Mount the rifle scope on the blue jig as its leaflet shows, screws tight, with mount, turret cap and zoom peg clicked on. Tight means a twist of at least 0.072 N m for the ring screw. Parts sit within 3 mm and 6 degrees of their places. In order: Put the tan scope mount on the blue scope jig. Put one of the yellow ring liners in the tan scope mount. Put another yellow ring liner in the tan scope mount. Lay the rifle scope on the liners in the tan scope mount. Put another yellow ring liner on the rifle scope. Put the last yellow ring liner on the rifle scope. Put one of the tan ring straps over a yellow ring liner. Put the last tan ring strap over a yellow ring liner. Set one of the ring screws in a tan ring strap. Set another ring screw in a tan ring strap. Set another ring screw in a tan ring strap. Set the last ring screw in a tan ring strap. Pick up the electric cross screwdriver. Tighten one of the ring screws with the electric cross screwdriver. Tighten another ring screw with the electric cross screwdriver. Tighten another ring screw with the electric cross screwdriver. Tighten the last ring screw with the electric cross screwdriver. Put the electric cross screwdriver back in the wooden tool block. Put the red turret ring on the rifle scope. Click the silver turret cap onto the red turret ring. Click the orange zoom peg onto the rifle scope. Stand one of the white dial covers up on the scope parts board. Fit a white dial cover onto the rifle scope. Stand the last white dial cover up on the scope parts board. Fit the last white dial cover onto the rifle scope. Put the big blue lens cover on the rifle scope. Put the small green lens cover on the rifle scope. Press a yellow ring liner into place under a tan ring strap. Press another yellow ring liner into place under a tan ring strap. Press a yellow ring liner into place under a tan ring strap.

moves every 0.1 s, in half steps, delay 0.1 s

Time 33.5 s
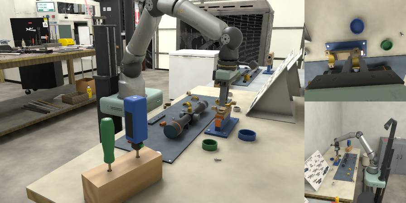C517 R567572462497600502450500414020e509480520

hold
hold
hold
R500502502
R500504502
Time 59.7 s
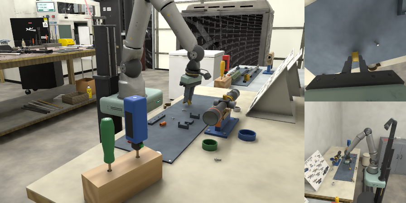C517 R544589535488599512429500429020e497463551

R517464445500496502500
R524452418500492500500
R529448398500490500500
R532448390500488500500
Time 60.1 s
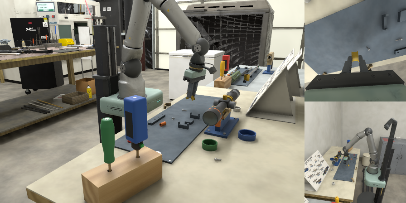C517 R548580524488599512432500427020e496463550

R534446387500488500500
R532446388500488500500e517522447
R532448388498490500500e517526443
R534450387498490500500
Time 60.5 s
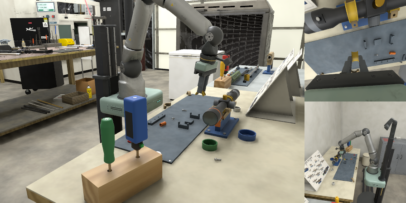C517 R555568499486598511439501421020e499466540

R534456387500488500500
R532470388500488500500
R529502402498490500500
R525528420498492500500
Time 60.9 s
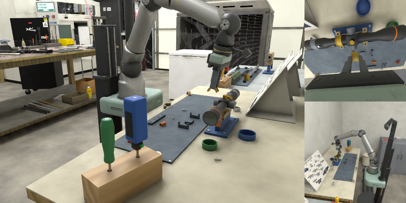C517 R561559477486598510445501417020e505475526

R517538449
R508534477498498500500
R503518492
hold
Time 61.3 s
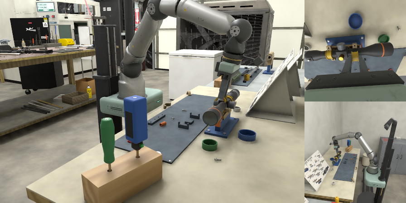C517 R565565462485598509449500414020e510484517

hold
hold
R500504502
R500506502
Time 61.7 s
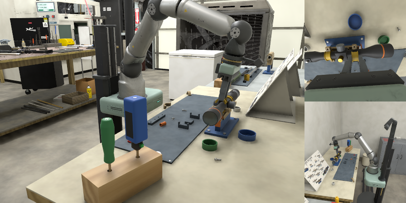C517 R565566462485598509449500414020e511484517

R502508500
R502508500
R500512500
R498516500
